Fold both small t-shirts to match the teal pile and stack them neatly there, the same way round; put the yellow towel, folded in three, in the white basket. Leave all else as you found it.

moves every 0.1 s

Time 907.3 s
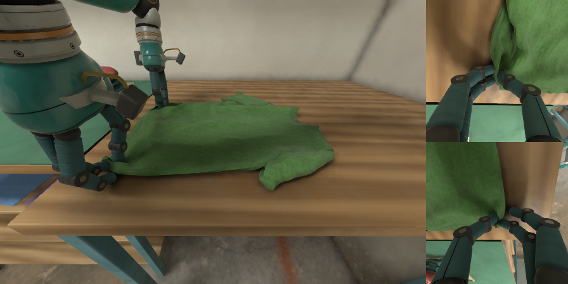C536 R462536290490597520482518403009t500494646i512528644m488510646e537459298 L463537350504598480520480404001t500508646i512490647m488490647e422472298 E500536

Rt500505500i500503503m500495500 Lt500498499i500506500m500506500
Rm500495500 Lm500507499
Ri500503503m500494500 Li500507499m500503499
Rm500493499 Li500507499
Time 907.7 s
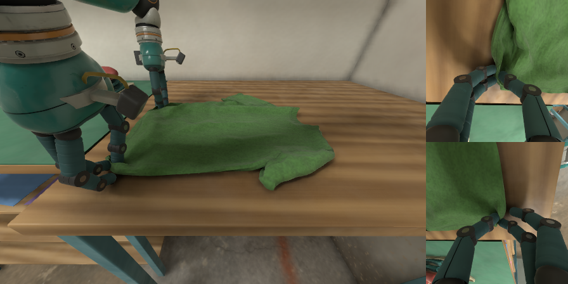C536 R462536290490597520482518403006t500496647i512529644m488509648e537459298 L463537350504598480520480404001t500511647i512493648m488493648e422472298 E500536

Rm500492499 Lt500495498i500506499m500504499
Rt500510495i500498502m500491496 Lt500484493i500510495m500512495
R502508504t500520489i500490500m500484492 Lt500474486i500517490m500520490
Rt500528482i500482498m500477487 Lt500468481i500522487m500524487
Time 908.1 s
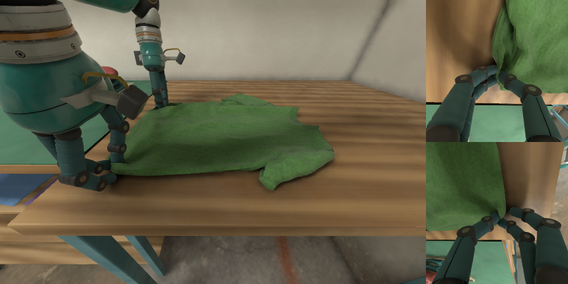C536 R462536290490597520482518403003t500498646i512527644m488508648e537459298 L463537350504598480520480404000t500510647i512494647m488493648e422472298 E500536

Rt500527482i500482497m500475486 Lt500469481
R502506503502500500500
Rm500474487
R501505502
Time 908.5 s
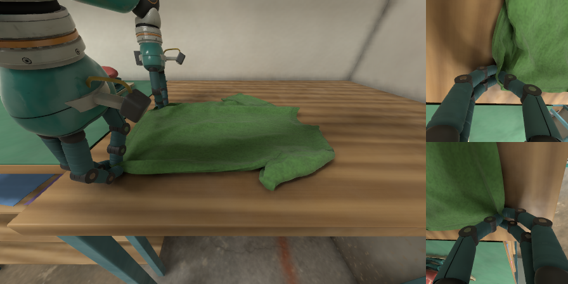C536 R462537291489597522482520404000t500502644i512517643m488508648e537459298 L463537349503598480520480404000t500510647i512493647m488493647e422472298 E500536

R501503502 L500501500
R501499502 L500497500
R501495501 L500493501
R501489500 L500488502
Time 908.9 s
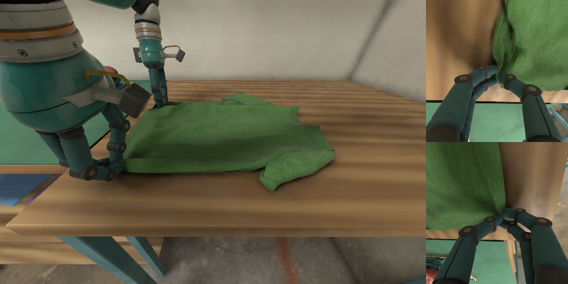C536 R463535291490597522482520404000t500502644i512516643m488508648e537458297 L463535349503598480520480404000t500510647i512493647m488494647e422471297 E500536

R500485500t500518489i500497500m500478490 L500485502
R500483501499500500500t500512493i500502501m500482493 L500483502502500500500
R500483500496500500500t500509495i500504502m500485494 L501483503505500500500
R501483500494499501500i500503501 L501483504508500501500
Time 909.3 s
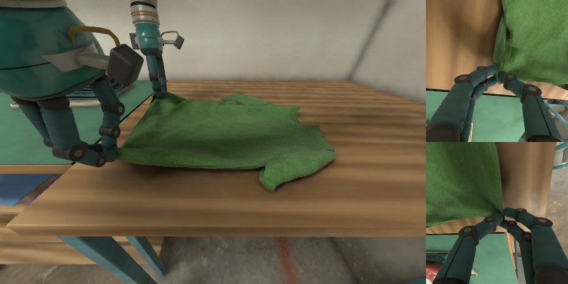C536 R463528291490598519482517403000t500502644i512519644m488508648e539454298 L463528351503599485520485403000t500510647i512493647m488493647e421467297 E500536

R502482501493499501500 L501483504509500501500
R502483500492500501500 L501483505510500501500
R502483500492500501500 L502484506510500502500
R503484499493499501500 L502485507509500502500
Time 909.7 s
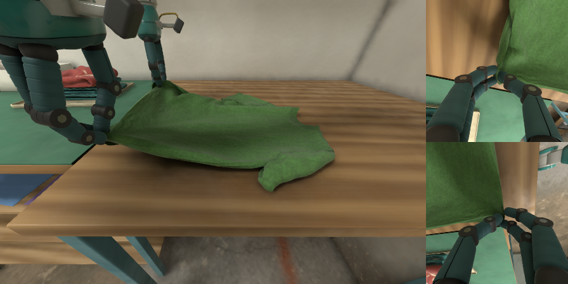C536 R464520291488599508482506402000t500501644i512520645m488508648e543453299 L464520353501600499520499402000t500510647i512493647m488493648e416463296 E500536

R504486499494499501500 L503487506508500501500
R503488499494500501500 L502488506507500501500
R502491499495500501500m500485494 L502491505506500501500
R502494500497500501500 L501495504504500500500
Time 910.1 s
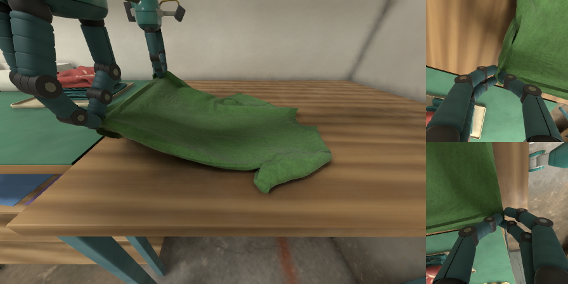C536 R465515290486599500483498401000t500501644i512520645m488508648e546452299 L465516356500600509520509403000t500510647i512493647m488493648e414459296 E500536

L500498502502500500500
R500500499499500500500
hold
hold
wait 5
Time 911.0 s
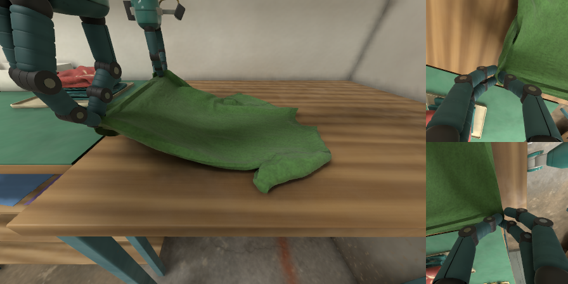C536 R465515290486599499483497402000t500501644i512520645m488508648e547452299 L465515356500599510521510403000t500510647i512493647m488493648e414459296 E500536

R499502500 L499503501
R497504500500500499500 L498505501
R496507500t500512494i500499500m500484493 L496508501
R495509501500500498500t500514492i500497499m500482492 L494509501499500500500
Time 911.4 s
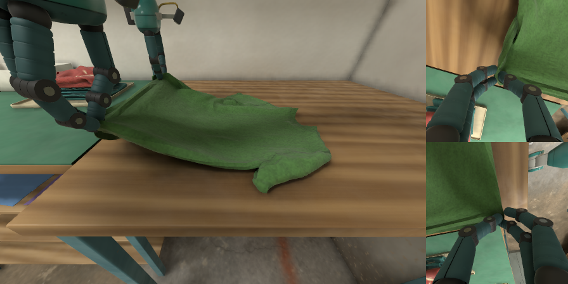C536 R464517290487599499483497402000t500501644i512520645m488508648e545453299 L464518357499600510521510403000t500510647i512493647m488493648e413460295 E500536

R494513501500500498500t500517490i500495498m500480490 L494512501
R493514501500500497500t500519488i500493498m500477489e488503498 L494514502499500500500
R494515501500500497500t500521486i500492498m500475488 L495515502499500500500
R496514501500500498500t500523484i500491497m500473486 L496515502499500500500
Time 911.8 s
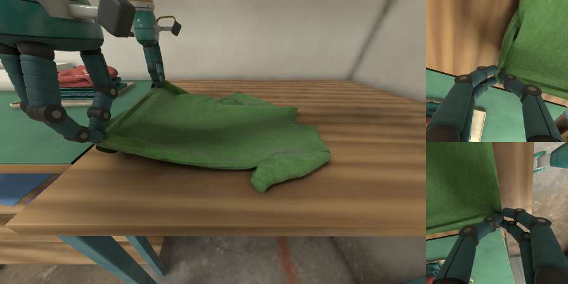C536 R461523291492600499483498402000t500501644i512516644m488508648e540454298 L461523357500600508521508402000t500510647i512493647m488493648e413463295 E500536

R498515501500500498500 L498514502499500500500
R499515501501500498500 L499515502498500500500
R500515500502500498500 L500515502
R500516500502500498500 L500516501499500500500
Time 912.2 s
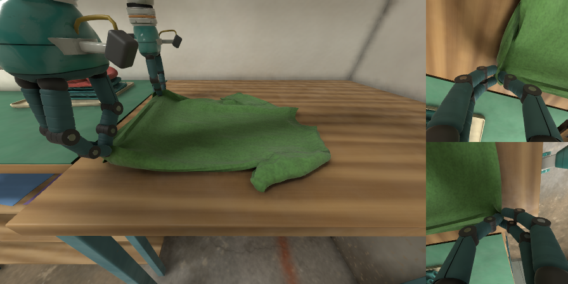C536 R461529291495600501483500401000t500501644i512516643m488508648e538458298 L461530358500600506521506402000t500510647i512493647m488493648e415466296 E500536

R499514500 L500514501499500500500
R500512500501500499500 L500512502499500500500
R500508500501500499500t500521486i500494498m500475487 L500508501499500500500
R500506500t500522485i500493498m500474487 L500506501499500500500
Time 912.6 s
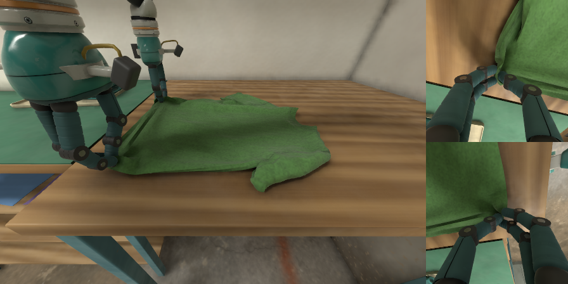C536 R461534291496600503483502402000t500501644i512516643m488508648e536460297 L461534358499600504521504402000t500510647i512493647m488493648e416469296 E500536

Rt500521486i500494498m500475487 L500503501
Rt500516490i500499499m500479490 L500502500
R500500499t500510494i500504501m500484493
hold
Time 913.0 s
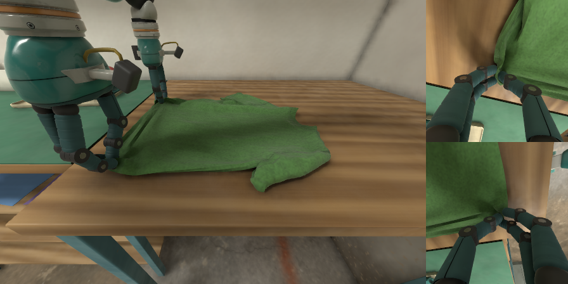C536 R461534291496600503483502402000t500501644i512518644m488508648e536461297 L461535358500600503521503402000t500510647i512493647m488493648e417469296 E500536

hold
R500500499t500505497i500502501m500489495 L500500502t500476486i500517491m500518490
R500500498t500490500i500504501m500503497 L500499503t500494494i500500496m500501496
R499499497t500476501i500506502m500515498 L500498503t500513498i500485499m500485499
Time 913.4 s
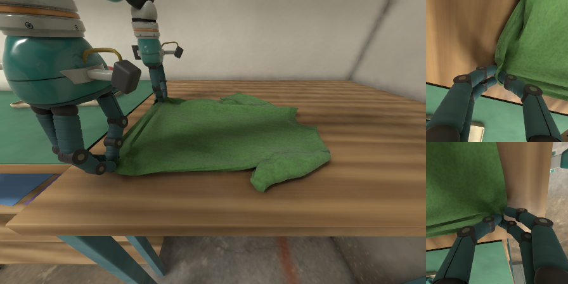C536 R461534291496600503483502402001t500497644i512521645m488509647e536461297 L461535359499600503521503402001t500510645i512492646m488493646e417469296 E500536

R499499496i500506502m500519499 L499498503t500517500i500481500m500480500
R499499496t500478501i500504501m500517500 L499499503t500520501i500480501m500480501
R500499497t500489500m500509500 L500499503t500510501i500490501m500489501
R500498498t500495500m500503500 L500499504t500503500m500497500
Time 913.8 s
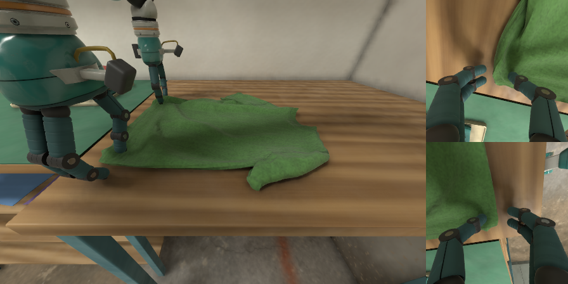C536 R461534289496600503483502402036t500473645i512526647m488526647e535460297 L461534360500600503521504402038t500528646i512474647m488473647e418469297 E500536

R500498498 L499499504
R499499497 L499499503
R499499496 L499498503
R499499496 L499498503
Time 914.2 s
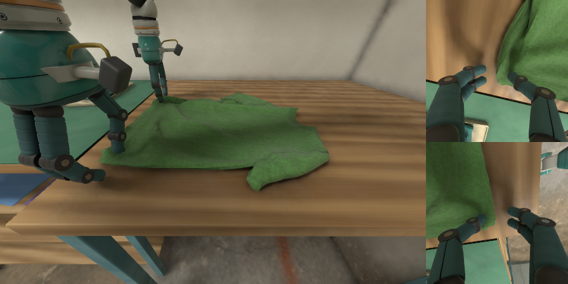C536 R460533288496600503483502402037t500472645i512526646m488526647e535460297 L460533362500600503521504402037t500528646i512473647m488474647e419468297 E500536

R500499497 L500499503
L500499502
hold
R500500500
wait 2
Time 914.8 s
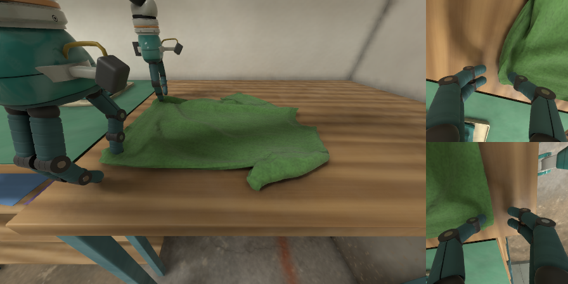C536 R460533287496600503483502402037t500472645i512526646m488526647e535460297 L460533362500600504521504402037t500528646i512473647m488474647e420468297 E500536

R500493500 L500494500
R500485500e500488500 L500486500
R500477500 L500477500
R500474500 L500473500
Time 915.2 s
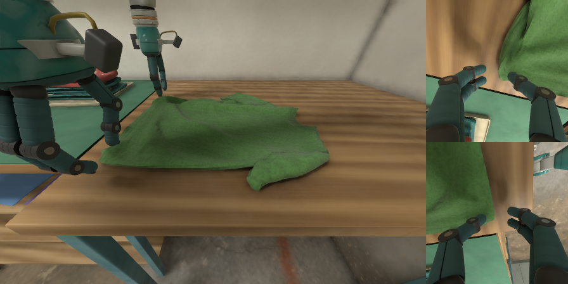C536 R460527287496600503483502402037t500472645i512526646m488526647e535456297 L460528362499600504521504402037t500528646i512473647m488474647e419465297 E500536

R503473501500501500500 L499473500501499499500
R509475502500502500500 L497477498501498498500
R519477503499502501500 L492480495501496498500
R528479504498502501500 L488483493502496498500
